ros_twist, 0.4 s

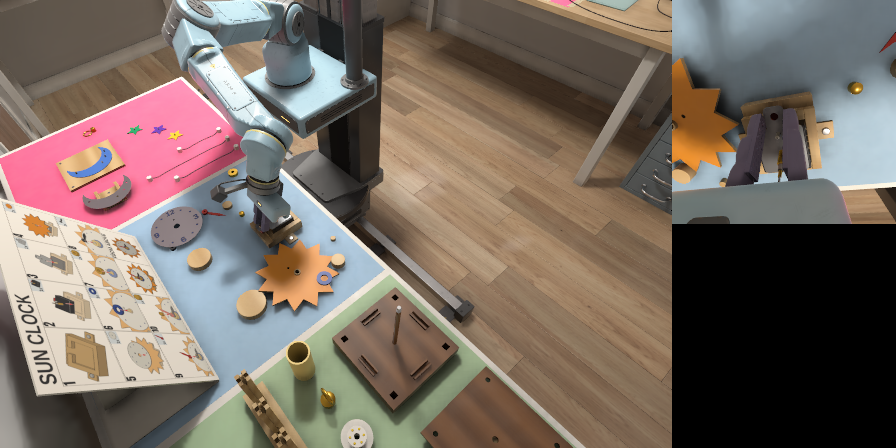R 494 484 846, 33 -1 -94, -2 -100 0, 19. Base. Camera 693 1044 1525, -36 -50 -79, -76 65 -6

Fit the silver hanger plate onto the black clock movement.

twist: {linear: {x: 0.000, y: 0.000, z: -0.001}, angular: {x: 0.00, y: 0.00, z: 0.00}}
gripper: {position: 0.034}
cmd_vel: {linear: {x: 0.000, y: 0.000}, angular: {z: 0.000}}
